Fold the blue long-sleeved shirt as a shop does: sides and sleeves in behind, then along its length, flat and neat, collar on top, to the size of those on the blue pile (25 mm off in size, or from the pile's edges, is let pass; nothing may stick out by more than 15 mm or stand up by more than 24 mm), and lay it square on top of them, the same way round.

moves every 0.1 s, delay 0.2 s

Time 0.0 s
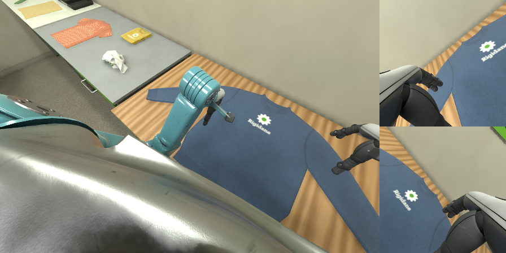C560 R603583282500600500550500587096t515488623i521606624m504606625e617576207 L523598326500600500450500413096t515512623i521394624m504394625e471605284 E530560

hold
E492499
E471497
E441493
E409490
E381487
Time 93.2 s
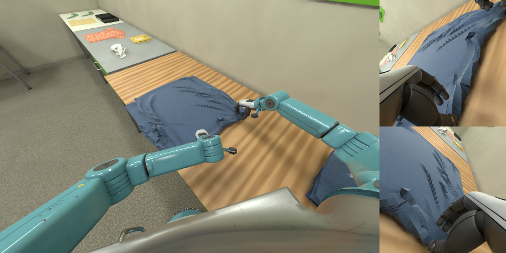C552 R571631376498600504457495590028t515525625i521568625m504568625e614573288 L516631329498600504517505402028t515475624i521432625m504432625e451585277 E485552

R478500506498497499500 L499499524499510499500e495483513
R480500508498497499500 L497500523499510499500e494485511
R482500510498497500500 L494500521499510499500
R484501512499497500500 L491501519499510500500
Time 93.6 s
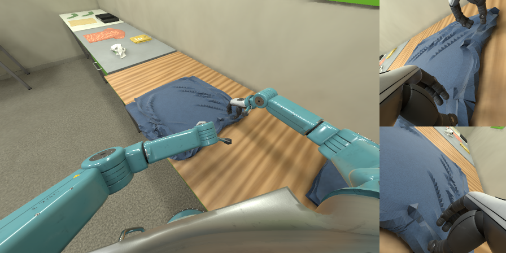C552 R561631378500600502453498588028t515525625i521568625m504568625e608576293 L517631340499600502503502400028t515475624i521432625m504432625e451579281 E485552

R485507515 L488506518499507500500
R486513516500499499500 L486511518
R490518512 L488517514
R494520507500500500500 L492521509
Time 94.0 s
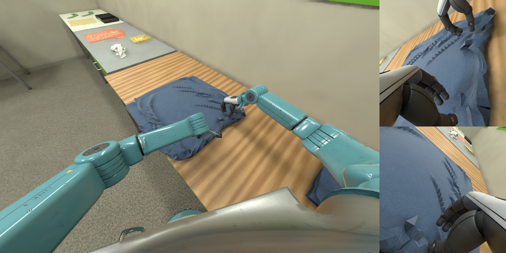C552 R555633384500600500450500587028t515525625i521568625m504568625e601578299 L513633348500600500491500400028t515475624i521432625m504432625e449576284 E485552

R498517503 L497519504
R500512501 L499514501
R500507500 L500507500
hold
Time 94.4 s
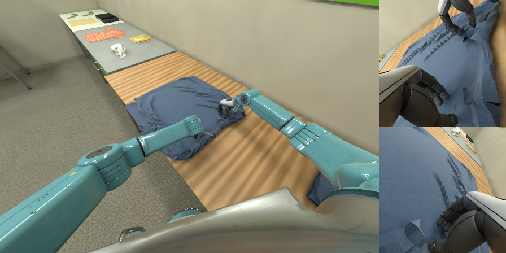C552 R552641387500600500450500586028t515525625i521568625m504568625e593581301 L510641351500600500491500400028t515475624i521432625m504432625e450578282 E485552

hold
hold
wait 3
Le499496503
Le498492505
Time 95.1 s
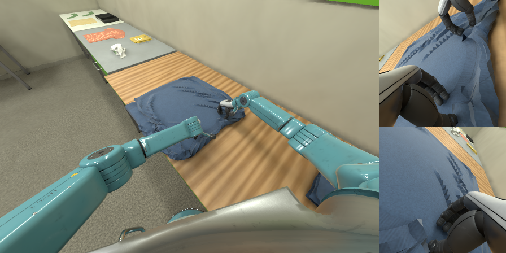C552 R552642387500600500450500586028t515525625i521568625m504568625e593581301 L510641351500600501491501400028t515475624i521432625m504432625e451578282 E485552

Le498490506
R501500499 L501501499
R502501497 L502501497
R505501494 L505501494499500500500
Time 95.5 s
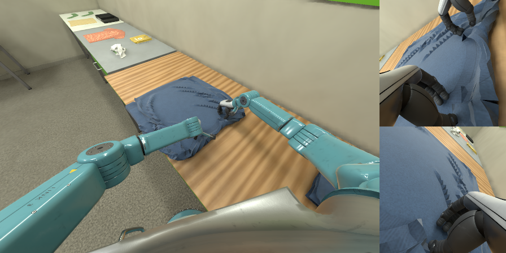C552 R552642386500600500450500586028t515525625i521568625m504568625e593581301 L510641351500600501491501400028t515475624i521432625m504432625e450576284 E485552

R508501490 L508501490
R511501487 L511501486
R513501485 L513501484
R513501484 L514500484
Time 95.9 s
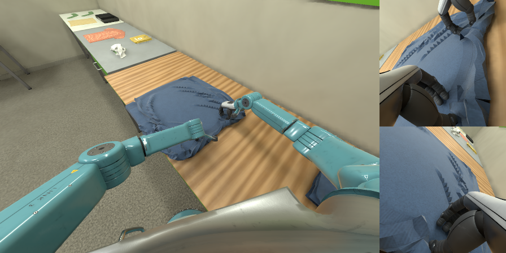C552 R555642383500600500450500587028t515525625i521568625m504568625e596581299 L512642348500600500491500400028t515475624i521432625m504432625e451576284 E485552

R514500483 L514500484
R514500483 L514501484
R514500484 L513500484e505501499
R514500484e518491488 L514500483e505498501
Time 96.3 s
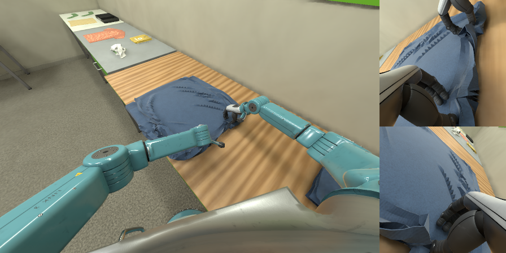C552 R561642376500600500450500587028t515525625i521568625m504568625e604581294 L518642341500600500491500400028t515475624i521432625m504432625e452578282 E485552

R514500483e518490488 L514500483
R514501483e517490487 L514500483
R514501483 L514500484
R514501484 L514500484
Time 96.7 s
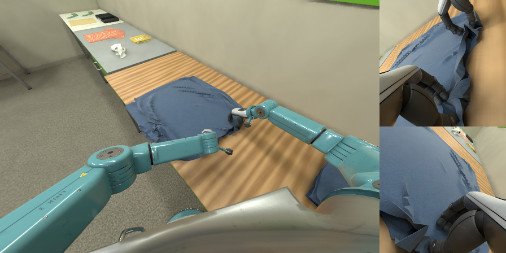C552 R567642369500600500450500587027t515526624i521568625m504568625e613576287 L525642333500600500491500400028t515475624i521432625m504432625e455578281 E485552

R514501483 L514500483
R514500483t500498500 L513500483
R514499484t500499500 L514500484
R513500484 L514500484
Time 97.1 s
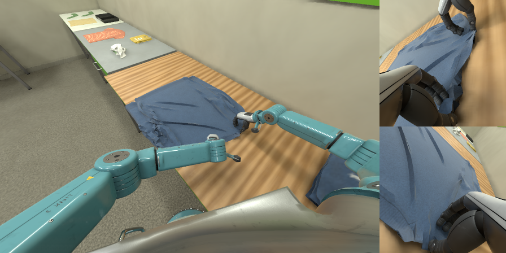C552 R572642362500600500450500586027t515526624i521568625m504568625e618573283 L530642327500600500491500400028t515475624i521432625m504432625e458579280 E485552

R513501485 L513500485
R511500487 L511500486
R508500490 L509500489
R506498493 L506498493
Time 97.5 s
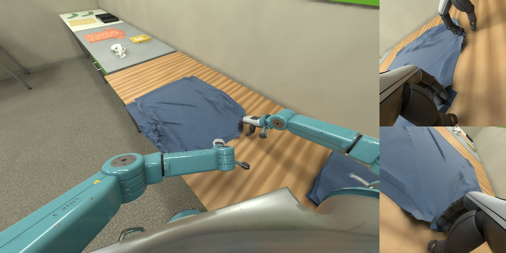C552 R578642356500600500450500587028t515525624i521568625m504568625e623567278 L535642320500600500491500400028t515475624i521432625m504432625e462581278 E485552

R504492496 L503492496
R502485498500501500500 L502486498e498501499
R501483498 L501483499e498502499
R501483498500500500500 L501483499e499502499
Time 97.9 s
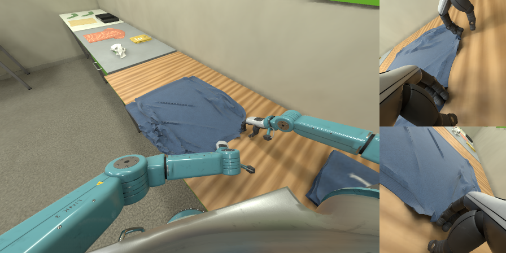C552 R580640353500600500450500587028t515525624i521568625m504568625e626563276 L538640317500600500491500400028t515475624i521432625m504432625e464581277 E485552

R501483499 L501483499
R501485499 L501485499
R500491499 L501491499
hold
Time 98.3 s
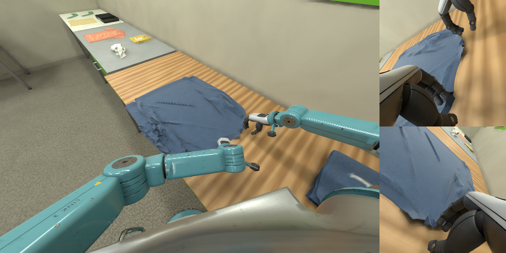C552 R581632353500600500450500587028t515525624i521568625m504568625e628556276 L538632317500600500491500400028t515475624i521432625m504432625e463582277 E485552

R500500500
hold
Rt500499500i500501500m500501500 Lt500502500i500499500m500498500
R500499501t500496500i500504500m500504500 L496498503t500504500i500496500m500496500
R500498501 L491495506
R500497502500501500500 L484492510500499500500
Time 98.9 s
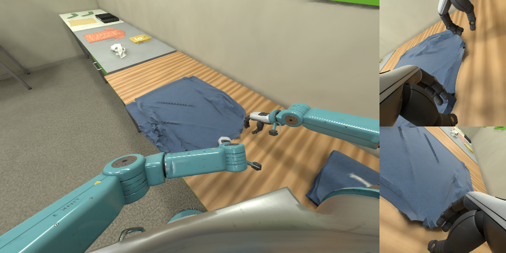C552 R581631352500600500450500587029t515525624i521569625m504569626e629554276 L538631317500600500491500400029t515476624i521431625m504431625e463581278 E485552

R501496502 L478489513500498500500
R501495503500502500500 L472486516500498500500
R501494503 L466483519500498500500
R501492504500502500500 L460482521500497500500e466488511
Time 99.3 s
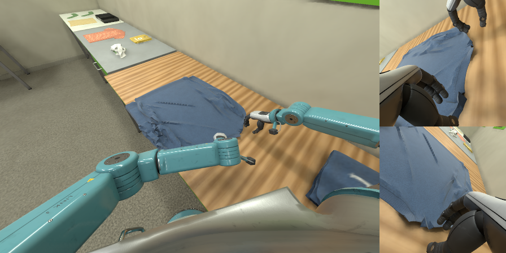C552 R581630353500600500451500587036t515521624i521572625m504572626e629554276 L532628321500600500493500400035t515478624i521428625m504428625e458580279 E485552

R501491505500502500500 L456480522500497500500e461480515
R501492505500502500500 L455480521499497500500e461483510
R501492504500502500500 L454481519499497500500e464492503
R502491504500502500500 L454482517500497500500e465494499
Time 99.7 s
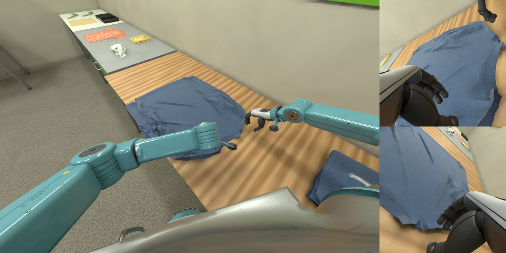C552 R581627355500600500454500589036t515521624i521572625m504572626e629553277 L516620329500600500496500400035t515479624i521428625m504428625e444576284 E485552

R502491504500503500500 L454484516500497500500e465492498
R501492505 L454485516500497500500
R501492505500502500500 L454488514500497501500
R501492505500502500500 L454489512500497501500
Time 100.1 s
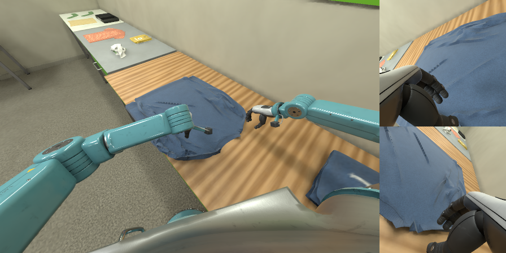C552 R582623356500600500457500590036t515521624i521572625m504572626e629551277 L496612337501600500500500400035t515479624i521428625m504428625e428572284 E485552

R502492504500503500500 L454491510500497500500
R501492504 L454493509500497500500
R501491505500502500500 L454496508500496500500e470492488
R502491505500502500500 L455497506500496500500
